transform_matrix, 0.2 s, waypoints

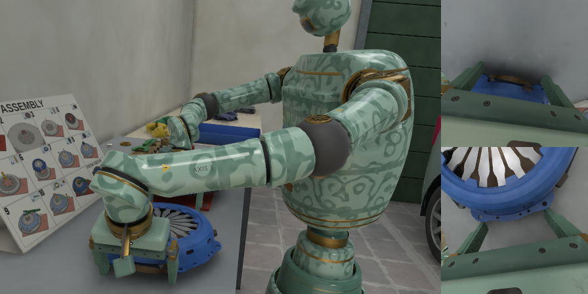R 499 98 25, 11 38 -92, 95 -30 -1, 110. L 580 350 27, -12 -37 -92, 95 -30 0, 110. Base. Camera 589 902 386, -23 -95 -23, -97 22 9
right matrix: 0.280 0.954 0.110 0.499 0.876 -0.301 0.378 0.098 0.394 -0.010 -0.919 0.025; gripper: 0.110
left matrix: 0.279 0.953 -0.118 0.580 0.879 -0.303 -0.369 0.350 -0.387 0.000 -0.922 0.027; gripper: 0.110
base: 0.000 0.000 0.000

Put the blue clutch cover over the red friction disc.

right matrix: 0.280 0.954 0.110 0.500 0.875 -0.301 0.379 0.104 0.395 -0.009 -0.919 0.026
left matrix: 0.279 0.953 -0.118 0.579 0.878 -0.303 -0.369 0.345 -0.388 0.000 -0.922 0.028
